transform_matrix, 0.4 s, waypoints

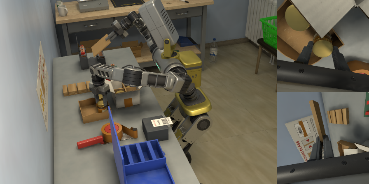R 351 -304 308, 82 1 -58, -58 0 -82, 5. L 459 55 88, 0 0 -100, -67 74 0, 47. Base. Camera 529 1639 1096, -15 -84 -52, -98 21 -6
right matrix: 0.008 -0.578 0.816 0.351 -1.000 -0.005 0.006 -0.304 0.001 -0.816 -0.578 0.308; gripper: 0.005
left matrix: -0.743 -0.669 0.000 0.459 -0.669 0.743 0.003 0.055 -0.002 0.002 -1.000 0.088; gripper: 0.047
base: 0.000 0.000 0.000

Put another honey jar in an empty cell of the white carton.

right matrix: 0.008 -0.578 0.816 0.350 -1.000 -0.005 0.006 -0.304 0.001 -0.816 -0.578 0.309; gripper: 0.000
left matrix: -0.743 -0.669 0.001 0.459 -0.669 0.743 0.002 0.055 -0.002 0.001 -1.000 0.160; gripper: 0.039
